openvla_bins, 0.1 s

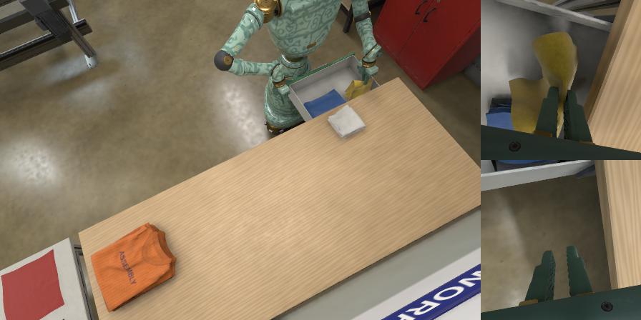R 251 -322 1531, 34 66 67, 35 58 -74, 16. L 719 -454 1580, 20 56 81, 39 71 -59, 9. Base. Camera 2189, -9 -36 -93

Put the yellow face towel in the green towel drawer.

128 128 128 128 128 128 37 127 126 130 128 128 128 11 128 128 128
